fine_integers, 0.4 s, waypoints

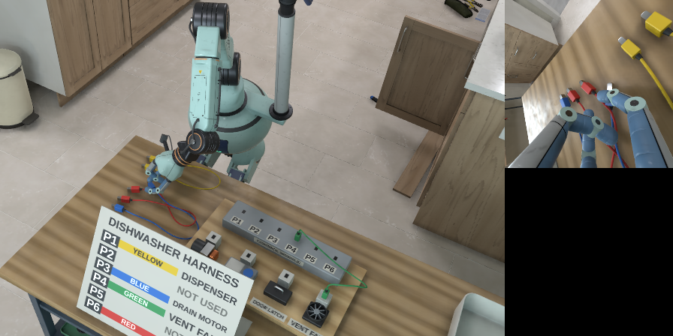R 468 24 50, 30 -59 -74, -32 67 -67, 33, tips 0 28 102, 20 12 147, -20 11 147. Base. Camera 1374 736 1333, -64 -26 -72, -46 88 9
46752,2365,5032,-6156,27107,-10315,3300,0,2826,10213,1966,1154,14670,-1961,1092,14704,0,0,0

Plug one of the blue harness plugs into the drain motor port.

46803,2411,4643,-6695,27022,-10442,3339,0,2804,10141,1892,1108,14646,-1950,1096,14708,-2,-6,0
